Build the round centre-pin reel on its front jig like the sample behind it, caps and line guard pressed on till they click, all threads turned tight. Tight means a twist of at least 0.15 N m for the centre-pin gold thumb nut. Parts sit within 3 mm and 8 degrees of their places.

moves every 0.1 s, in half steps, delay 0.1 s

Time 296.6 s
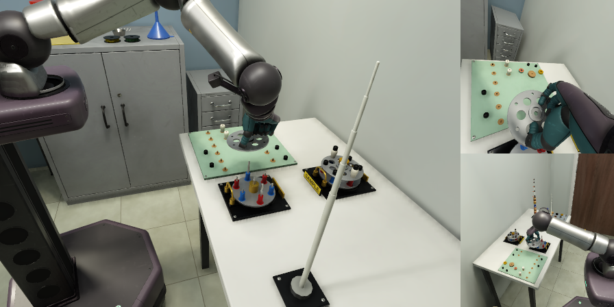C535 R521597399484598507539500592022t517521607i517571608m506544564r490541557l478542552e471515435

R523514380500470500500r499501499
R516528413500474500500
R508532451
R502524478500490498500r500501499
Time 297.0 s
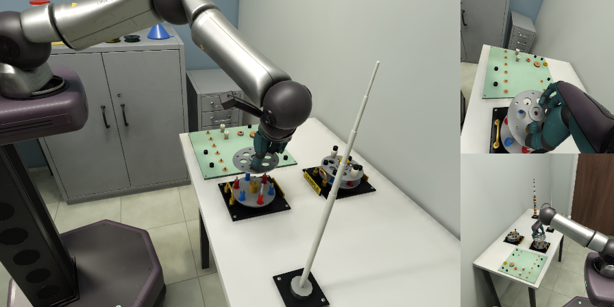C535 R525599382482598504525500597023t517521607i517571608m506545563r490542556l478542551e477520416

hold
R498502498
hold
hold
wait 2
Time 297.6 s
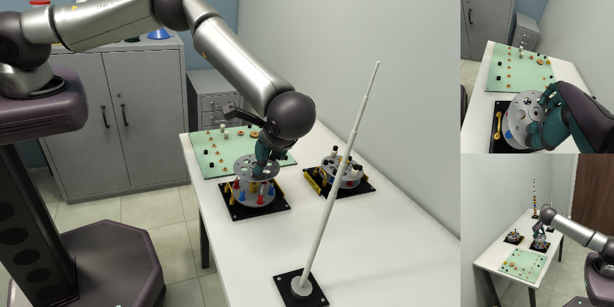C535 R525602380483598504521500598023t517521607i517571608m506545563r490543556l478542551e478522412

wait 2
R496500502500500504500
R496504504501498508500
R498510504503496512500e504512480
R500512502e504508476
R500514500e502502480
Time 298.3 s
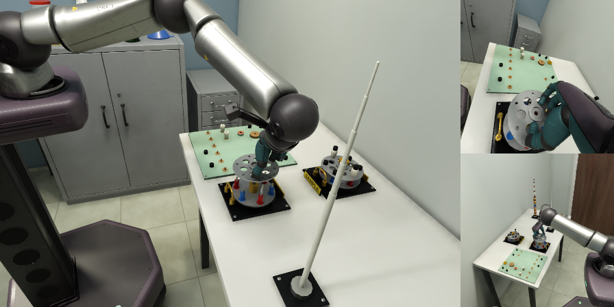C535 R525603380479598504520500598023t517521607i517571608m506545563r490543556l478542551e478523411

R498514502
R498514502
R498514500
R498514500
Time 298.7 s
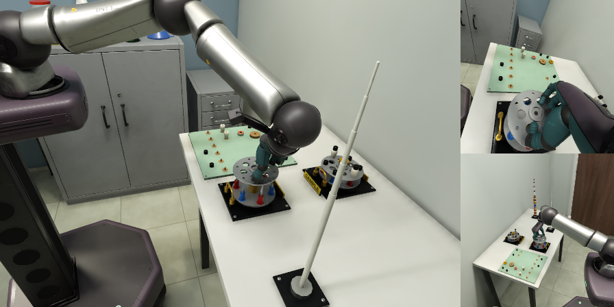C535 R525605380477597505519500598023t517521607i517571608m506545563r490543556l478542551e479524409

R498516500
R496520500
R498498500
hold
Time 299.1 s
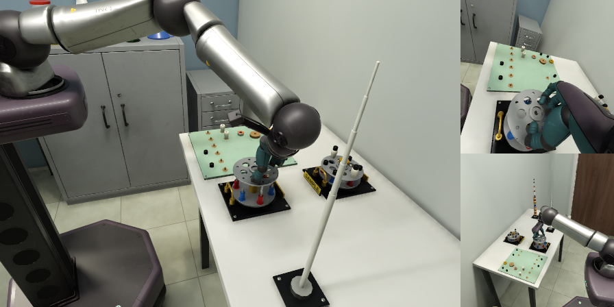C535 R525606380477597504519500598023t518521606i517572607m506545563r490543556l478542551e479524408

hold
hold
hold
hold
R496494500
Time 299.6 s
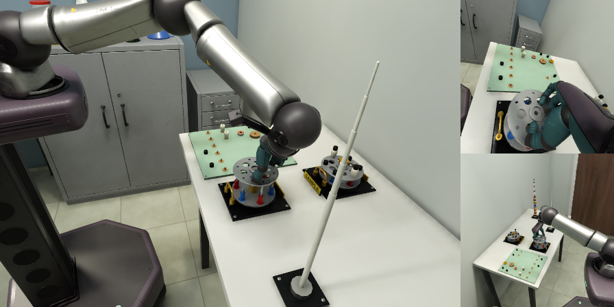C535 R525606380477597504519500598023t518521607i517572608m506545563r490543556l478542551e479524408

R496490500
R496488500
hold
hold
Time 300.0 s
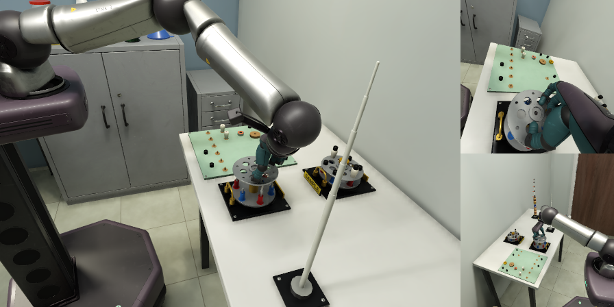C535 R525605380477597505519500598023t518521607i517571608m506545563r490543556l478542551e479523408

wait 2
R500500500
R500504500498500500500
R500510500496500498500
R498512500
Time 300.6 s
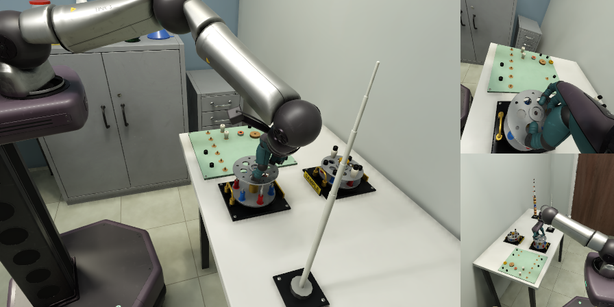C535 R525605380477597505519500598023t518521607i517571608m506545563r490543556l478542551e479523408

R498514500
R498514500
R498516502
R498514502
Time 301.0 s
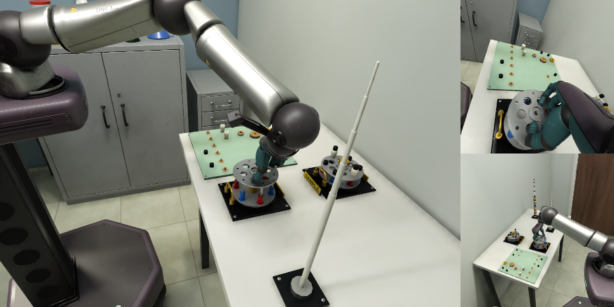C535 R525607380478597503519501598023t518521607i517571608m506545563r490543556l478542551e479524409

R498514502
R498514502
R498514502
R498514502
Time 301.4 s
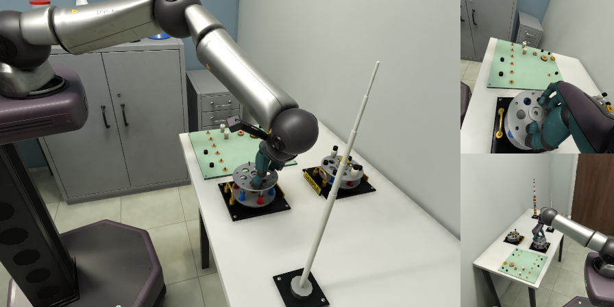C535 R525610380478597503519501598023t518520607i517571608m506545563r490543556l478542551e479525408

R498516502
R498516502
R498514502e504518502
R498514502
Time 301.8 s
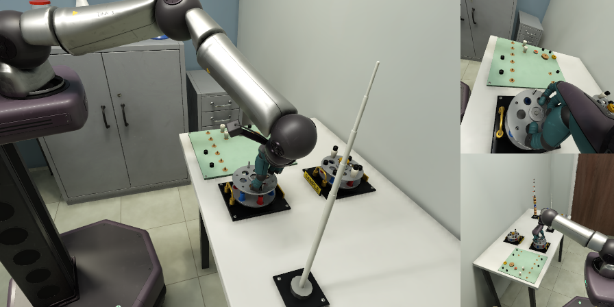C535 R525612380478597503519501598023t518520607i517571608m506545563r490543556l478542551e479526408

R498512502
R498510502
R498506502
R498504502
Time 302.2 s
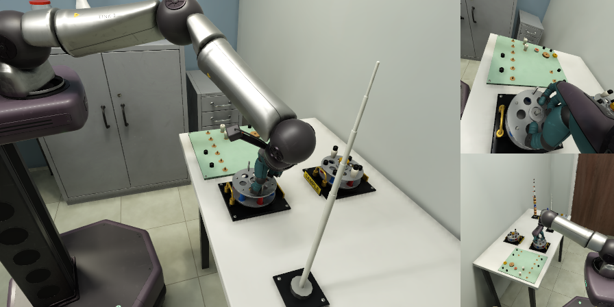C535 R525614380478597503519501598023t518520607i517571608m506545563r490543556l478542551e480529408

hold
hold
hold
Ri502491497
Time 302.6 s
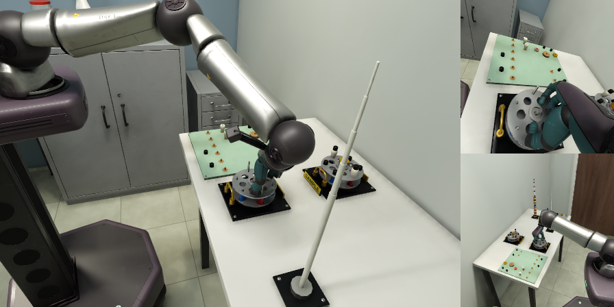C535 R525615380478598503519501598023t518520607i517571608m506545563r490543556l478542551e480529408

Rt500504499i501496499
Rt500499500i499500500
Rt499497500i499502500
Rt498496500i499505500
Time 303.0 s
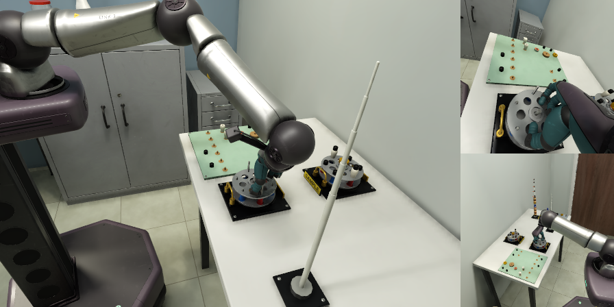C535 R525615380478598503519501598023t518520607i517571608m506545563r490543556l478542551e480529408

R498500500t498494501i499507500m500499503r500499502l500499502
Rt497495501m500499507r500499504l501498503
Ri500504500m500498507r500497505l501497504
Ri500503500m500500506r500499506l501499505
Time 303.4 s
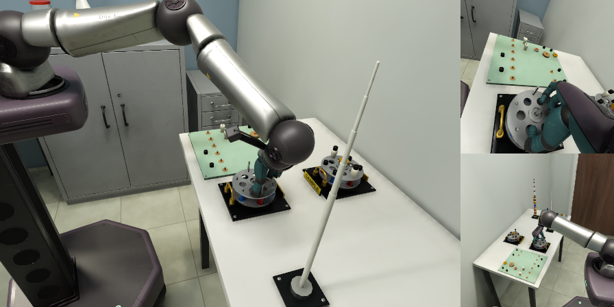C535 R525615380478598503519501598031t517514608i516577607m506544568r490541559l478540553e480529408

R498488500m500500505
R498470500i499504500r500501503l500500503
R500438504500500500500r500500502
R497406510500504498500t499500500i500499500r500500502l500500502
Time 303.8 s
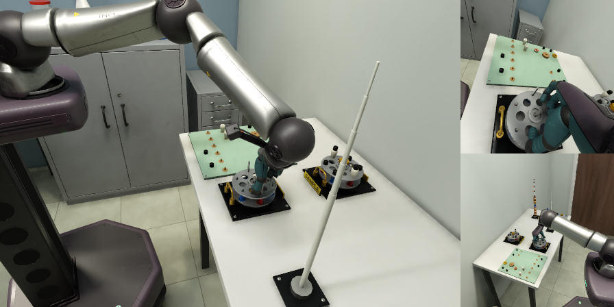C535 R525613380478598503519501598034t515513608i516580607m506543574r490541564l479539558e480528409

R493402538498510496500t501502499e479428550
R490418573497518494500t501503499e469424584
R487446597497522492500e463434601
R487470599495524492500
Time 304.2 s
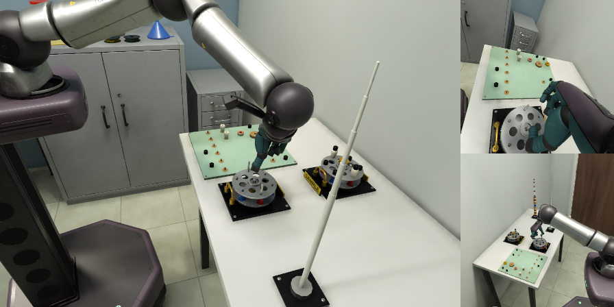C535 R525599386481598503525502597031t515515607i516579607m506543574r490541566l478539560e477518415

R487486577497520494500
hold
hold
R497500506
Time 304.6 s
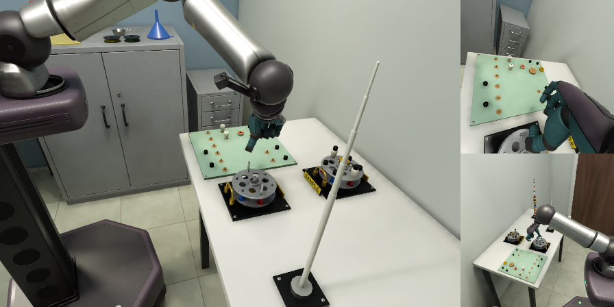C535 R523597398484599503535503594030t515516607i516579607m506543574r490541566l478539560e471510427

hold
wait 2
Rt501499502i500501503m500500502
Rt502495509i501507511m499502514
Rt503486515i502518516m499517537
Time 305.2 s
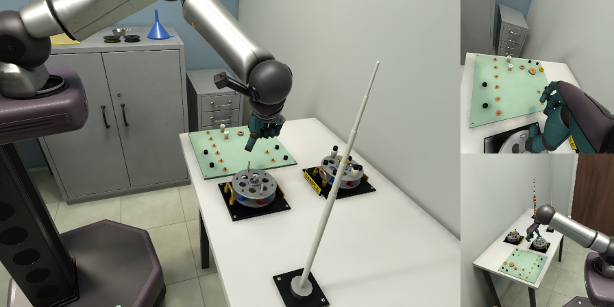C535 R523597398484599503535503594031t516516608i516579608m506543574r490541566l478539560e471510428

Rt500478513i506523512m499540546
Rt499479507i506515506m501552534
Rt500487502i505505502m501545514
Rt498494499i503502500m501527502
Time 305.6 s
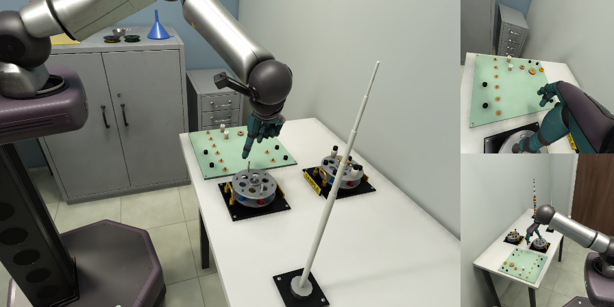C535 R523597398484599503535503594090t517491624i522604625m505588625r490541566l478539560e471510428

hold
hold
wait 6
R498498504t500502501i500499501m500499500
R496500518500502498500t500517502i500488501m500488500
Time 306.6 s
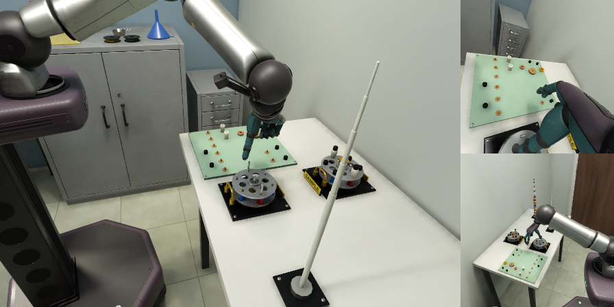C535 R523597398484599503535503594096t515488623i524605624m506606625r490541566l478539560e471510428

R494502540500506498500i500487501
R492506570498510496500i500488500m500489500e475486554
R489510597498512496500t500508500i500489500m500488500e463484575
R486514617497516494500t500510500i500489500m500488500e452480588
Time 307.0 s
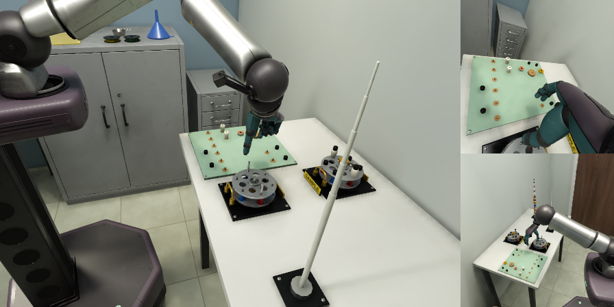C535 R523597403485599503537502593074t515504625i524592626m506594625r490541566l478539560e469508431

R485518627497520492500t500511500i500489500m500488500e444480591
R482520631497522492500t500509500i500489500m500488500e436480593
R484524631497524490500t500508500i500488500m500488500e432484590
R482530631495526490500t500509500i500494500m501495500e428488588
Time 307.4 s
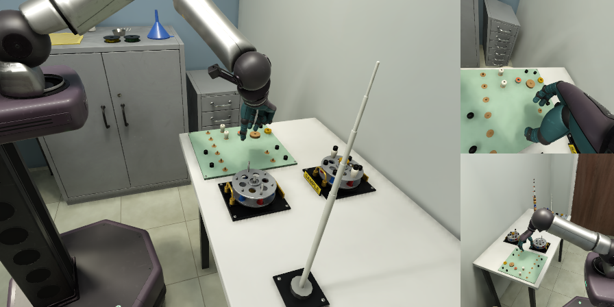C535 R521600422489599503546502589048t515515625i524578626m506579626r490541566l478539560e461505445

R485534629495528490500t500503500i500495500m501494500e426492584
R483538623495530488500t500505500e427500580
R486544613495532488500t500504499i500496499m500496499l501500499e429508574
R486546585497528490500t500502499i500499499l501500500e447516560
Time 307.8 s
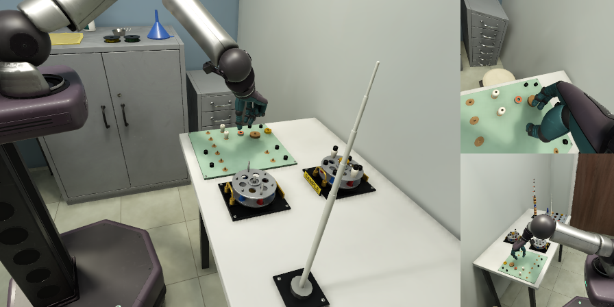C535 R519605442495600502558502581033t515522625i524569626m507570626r490541566l478539560e450504459

R491544555497522492500
R494530526i500501500m500501500
R497518510
hold
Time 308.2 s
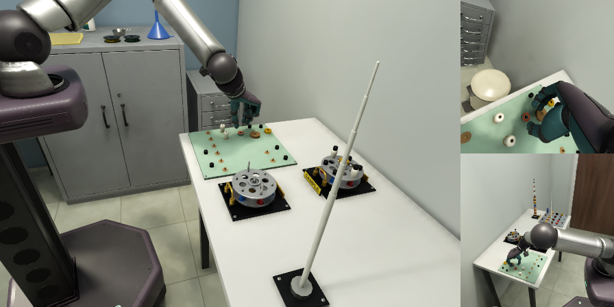C535 R518612453499600500568500573029t515524624i524568625m507568625r490541566l479539560e443506466

hold
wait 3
R500498496
hold
hold
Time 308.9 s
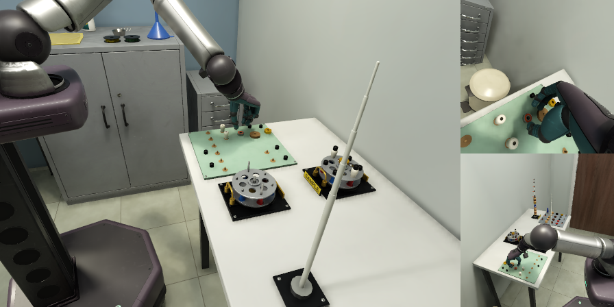C535 R518613454500600500569500572030t515524624i524568625m507569625r490541566l479539560e443507467

R500514496
R500528496
R500540496
R500540498t500501500
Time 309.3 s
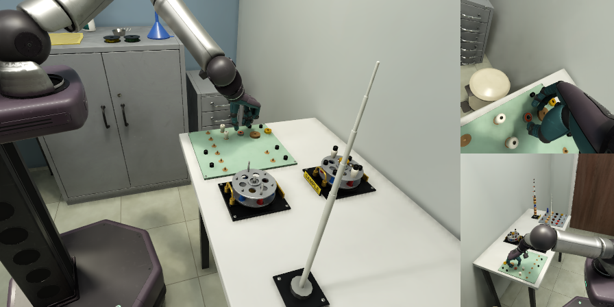C535 R518615453500600500569500572030t515524624i524568625m507569625r490541566l479539560e444508467

R498528498
hold
R498506498
Rt500504500i500497500m500496500
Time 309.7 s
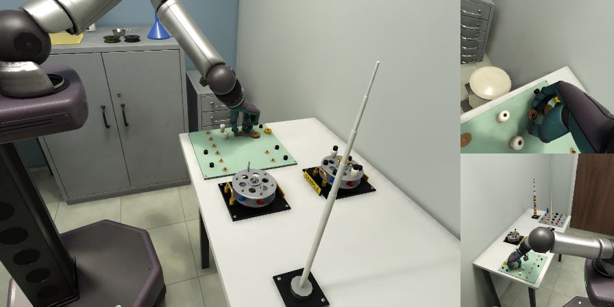C535 R518620453500600500569500572029t515525624i524568625m507569625r490541566l479539560e446511467

hold
Rt500504500i500497500m500496500
Rt500503500i500497500m500496500
Rt500503500i500497500m500496500
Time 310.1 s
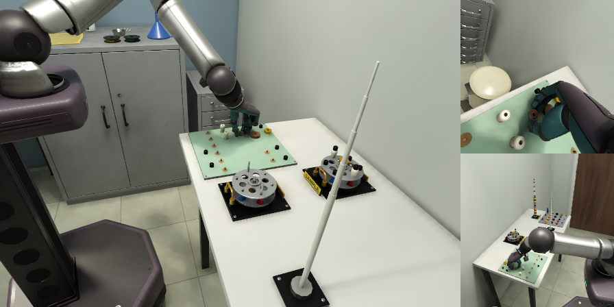C535 R518620453500600500569500572022t515529624i524566625m507565625r490541566l479539560e446511467

Rt500503500i500497500m500496500
Rt500499500i500497500m500495500
Ri500496500m500501500
Rt500503499i500501500m500499499
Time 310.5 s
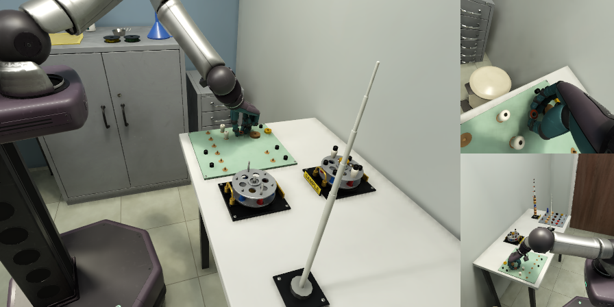C535 R518620453500600500569500572018t515530624i524563625m507562625r490541566l479539560e446511467

Rt500509498i499500500m499499499r500500498l500500498
R500496498t500507499r500500497
R500478496t500504499m500498499l500500497
R501454492i500497499m500497499r500500497
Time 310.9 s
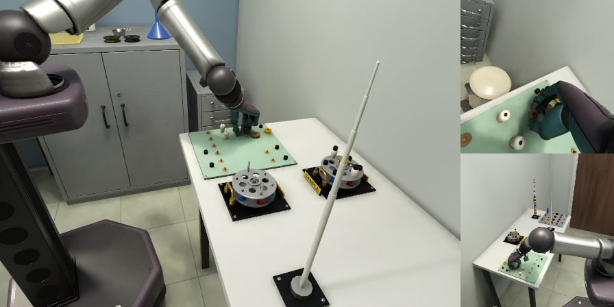C535 R518620453500600500569500572016t515531624i524563625m506562625r490541565l479539559e446511467

R500426472r500500497l500500498e487454485
R503408446t500504499l500501498e490446475
R506408414t500505499r500501498e505448462
R508418390l500501498e522458452
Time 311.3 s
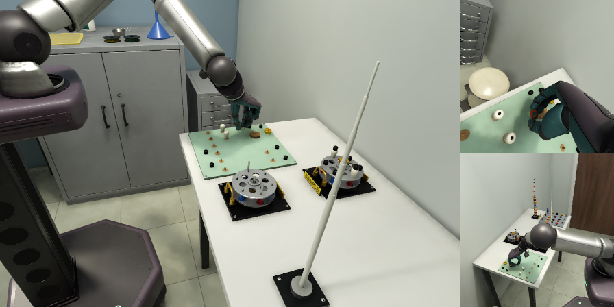C535 R519611450500600500569500572016t515531624i524562625m506561625r490541561l479540555e444505465

R509434372e537470443
R510448362e548482438
R511462356e556492431
R511472352e563502427
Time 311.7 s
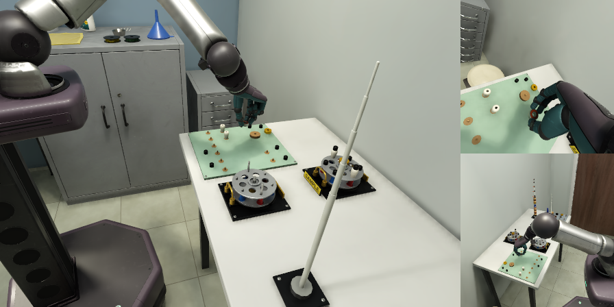C535 R520600433500600500569500572016t515531624i524562625m506561625r490541560l478541554e448499457

R511480352e565510421
R511488350e565516419
R511496350e568524412
R511504352e567530405
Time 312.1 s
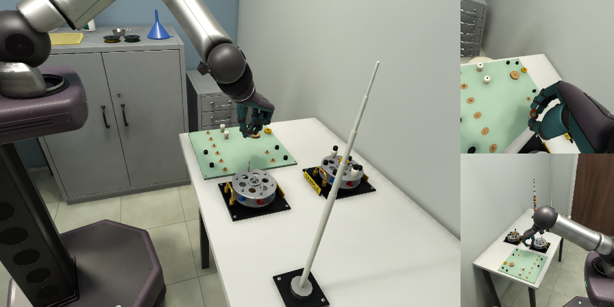C535 R522596410500600500569500572016t515531624i524562625m506561625r490541560l478541554e458500446

R509516356e565538401
R508526366e559544403
R505538398e547544422
R504544434e535540447
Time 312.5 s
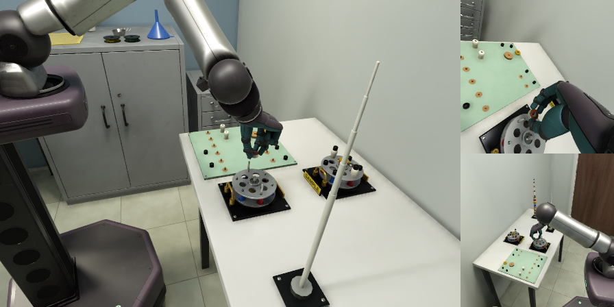C535 R524597390500600500569500572016t515531624i524562625m506561625r490541560l478541554e468505431

R501536468e521528472
Re511518487
hold
hold
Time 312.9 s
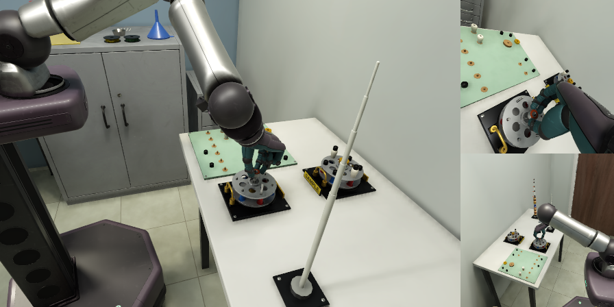C535 R525604379500600500569500572016t515531624i524562625m506561625r490541560l478541554e472510424

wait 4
R496498502
hold
hold
hold
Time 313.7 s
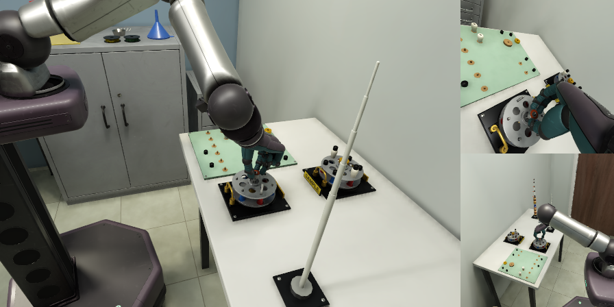C535 R525604379500600500569500572016t515531624i524562625m506561625r490541560l478541554e472510424

hold
R498500500
R498504500
R498506498
R498508498
R498508500
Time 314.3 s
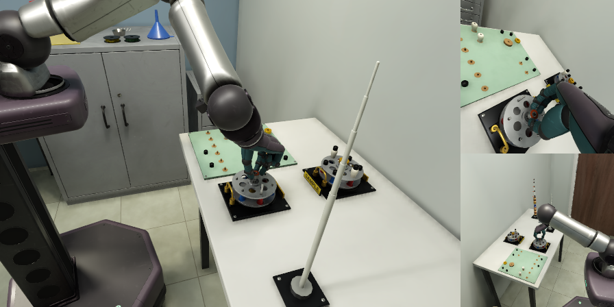C535 R524605379500600500569500572016t515531624i524562625m506561625r490541560l478541554e472510424

R498508500500502500500
R498506500500516500500
R498506500500530500500
R498506500500542500500t500505499r500500499
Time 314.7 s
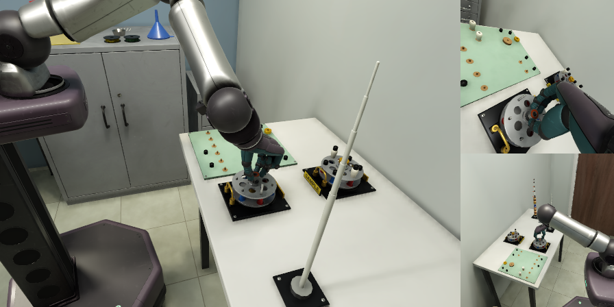C535 R525606379500600500570500571016t515531624i524562625m506561625r490541560l478541554e473511424

R496504500500546500500t501506499i499497499m500497499r500501498e487492531
R496504500500536500500l500500499
hold
R498502500500510500500
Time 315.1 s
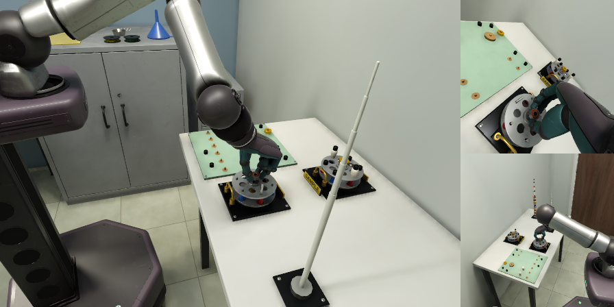C535 R524607379500600500584500555016t514531624i523562625m506561625r490542558l478541553e471509428

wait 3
R498498500t503511497i499496499m500495498
Rt502510497
Rt501503499i500499499m500498499
R498498500t500498500i500501500m500501500
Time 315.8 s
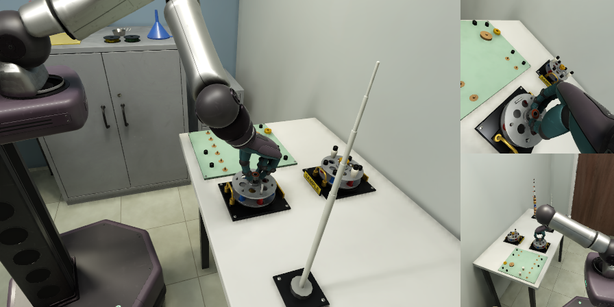C535 R524607379500600500586500551016t514531624i523562625m506561625r490542558l478541553e470509429

Rt500496500i500503500m500503500
Rt500496500i500504500m500504500
hold
Ri500501500m500503500r500500502l500500502
Rt501499500r500498503
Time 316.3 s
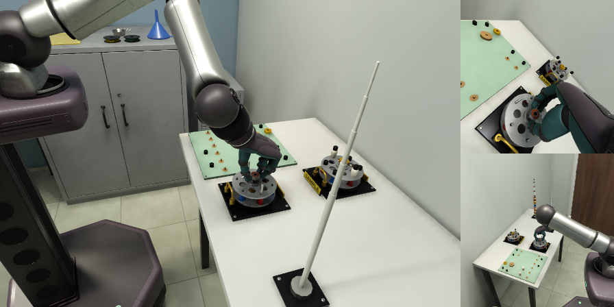C535 R524607379500600500586500551024t514527624i523566625m506565625r490542558l478541553e470509429

R498496500t501500500i500501500r500498504l501498503
R498482500i500501501r500498504l501498503
R498470500502500500500l501499503
R498470496505500508500r500500502
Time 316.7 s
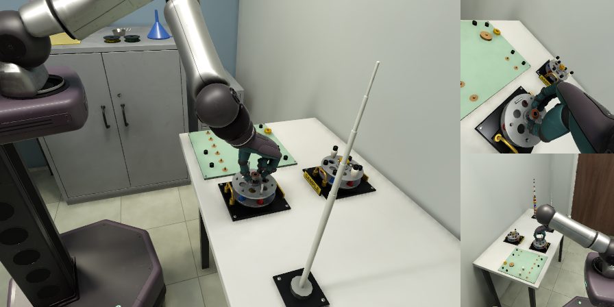C535 R524606379500600500586500551026t514526624i523567625m506567625r490540562l479539556e470509429

R501478494511500515500r500500502l500500502
R501488494509500515500r500500502
R500494496l500500502
Rr500500501
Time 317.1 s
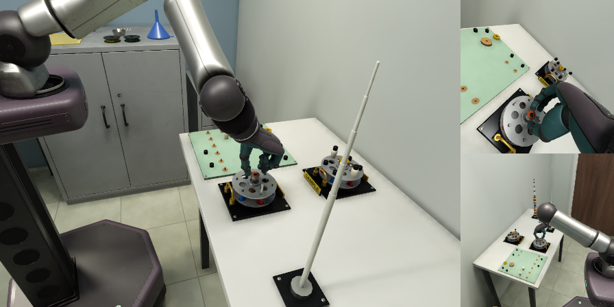C535 R524602379494600504586503551026t514526624i523567626m506567625r490540565l479539559e470507427

Rt501504501i500494500m500496501
hold
Rt500505500i500494500m500495500
Rt500506500i500494500m500494500
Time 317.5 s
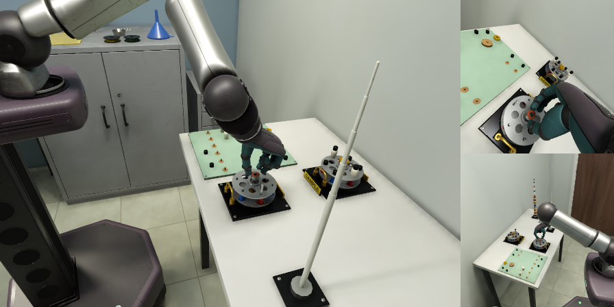C535 R524602379493600505586504551020t515529625i523563626m506564626r490540566l479539560e470507427

Rt500506500i500494500m500494500
Rt500505500i500494500m500495500
Rt500506500i500493500m500494500
Rt500506500m500494500
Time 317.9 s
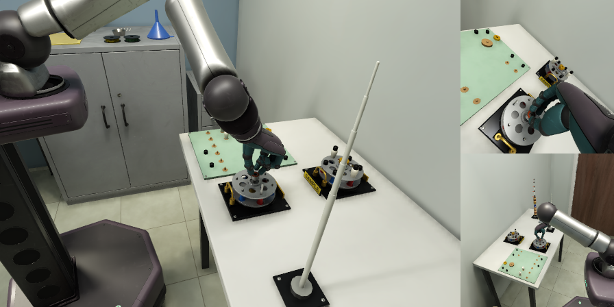C535 R524602379493600505586504551006t515536625i523556626m506557626r490540566l479539560e470507427

R498500500t500506500i500496499m500494500
R498506500t500504499i500496499m500497499
R498512500t501508497i499496498m500496498r500501499l500501498
R500518500t500507497m500497498r500500497l501500497
